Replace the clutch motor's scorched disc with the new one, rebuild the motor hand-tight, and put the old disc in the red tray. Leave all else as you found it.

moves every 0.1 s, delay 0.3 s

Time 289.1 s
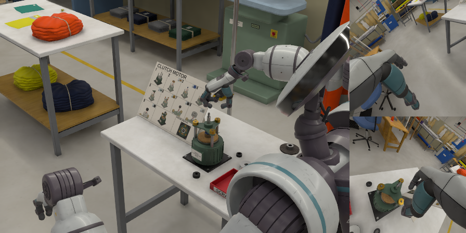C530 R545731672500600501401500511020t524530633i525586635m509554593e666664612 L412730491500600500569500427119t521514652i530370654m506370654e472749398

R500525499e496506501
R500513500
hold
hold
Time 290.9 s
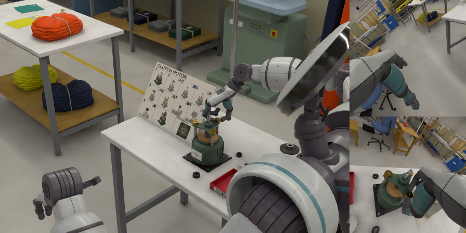C530 R546747672500600500400500499011t524533633i526576635m509554593e662672613 L412730491500600500569500427119t521514652i530370654m506370654e472749398

Rm500500496
R501501500500501499500t503526488i505476486m500500496
R501502500500512499500m500500496
R502502501500524499500t503525487i505475485m500500496e514486496
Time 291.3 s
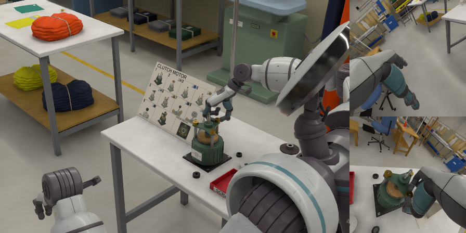C530 R546748672500600500400500499007t524537633i527575635m509553589e662672613 L412730491500600500569500427119t521514652i530370654m506370654e472749398

R503503501501530499500
R503503500501531499500m500500496
R503503500500530499500
R502503499500530499500
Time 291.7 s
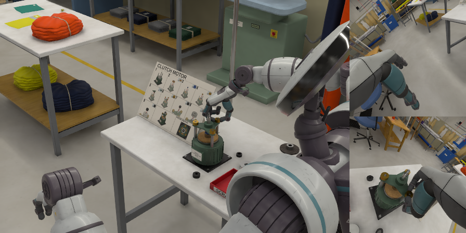C530 R546747672500600500402500520007t524537633i527575635m509554584e665670612 L412730491500600500569500427119t521514652i530370654m506370654e472749398

R502503499500531498500m500501498e502508499
R502503499500527499500
R502503500500516499500e499510500
Ri504475485m500501499
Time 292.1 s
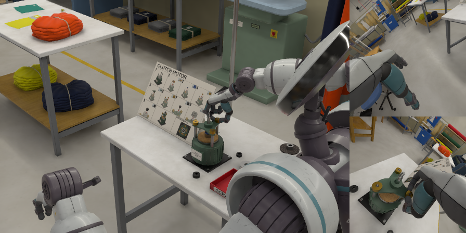C530 R547747672499600500419499559006t524538633i528575635m509554581e669666610 L412730491500600500569500427119t521514652i530370654m506370654e472749398

hold
hold
R502503499499516499500
R502503499499532499500
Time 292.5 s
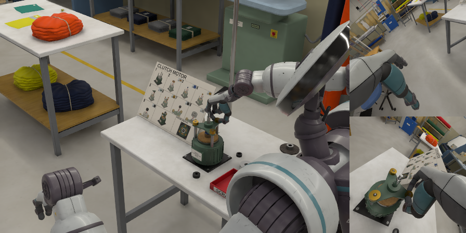C530 R547747672499600501432499573007t524538633i527575635m509555579e670669610 L412730491500600500569500427119t521514652i530370654m506370654e472749398

R502502499500539499500
R501502498500540498500e475503508
R501502498500540498500
R502502498500537499500
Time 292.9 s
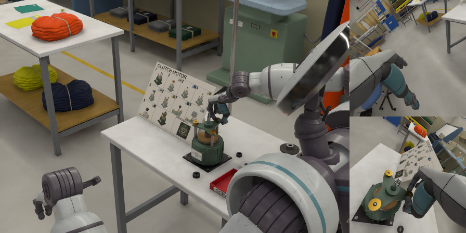C530 R547747672499600500455499589007t524538633i527576635m509556579e668670611 L412730491500600500569500427119t521514652i530370654m506370654e472749398

R502502498500525499500
hold
Rt509525487i504475484
hold
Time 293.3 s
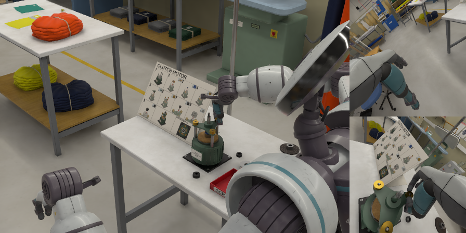C530 R547747672499600501504499600007t520538633i528576636m509556579e658672614 L411730492500600500569499427119t521514652i530370654m506370654e472749398

Rt508519491i503480489
R503500499498501499500t503507498i501493497
R503499499t500499500i501500500
hold
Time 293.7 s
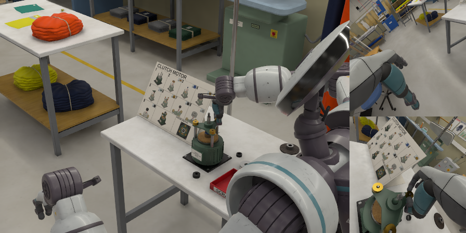C530 R547747672499600501508499600007t519538633i528576636m509556579e655673614 L412730492500600500569500427119t521514652i530370654m506370654e472749398

Rt499499500i500501500
Rt500499500i500501500
R500498500t500497500i500503500
R500487500t502494500i499508499m500499504e502492500
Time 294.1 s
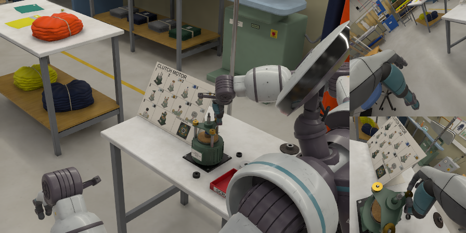C530 R547747671500600500508500600009t519537633i528577636m509556579e655672614 L412730492500600500569500427119t521514652i530370654m506370654e472749398

R500474500500499500500t503493500i498510498m500500507e504487500
R500458499500497500500t504496500i498506499m500500507e507484499
R499454497500492500500t503499500m500500508e510485498
R497465494500480500500i499499500m500500506e519488495
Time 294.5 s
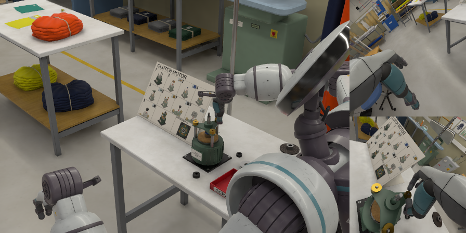C530 R547744672500600500509500600016t520532633i527583636m509555581e655671614 L412730492500600500569500427119t521514652i530370654m506370654e472749398

R496486490499467500500t501501500m500499505e528495492
R496497488499460500500m500500503e529498491
R496500488499459501500e527500491
R495500487499459501500e522500492
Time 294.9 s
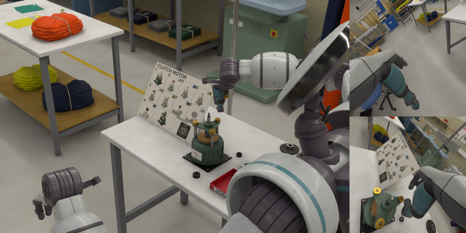C530 R547729669501600500488500599020t524530633i525587635m509555590e660665613 L412730491500600500569500427119t521514652i530370654m506370654e472749398

R495501488498459501500e516501494
R495500489498460501500e510501496
R496501489499462502500e505502498
R496500490499464502500
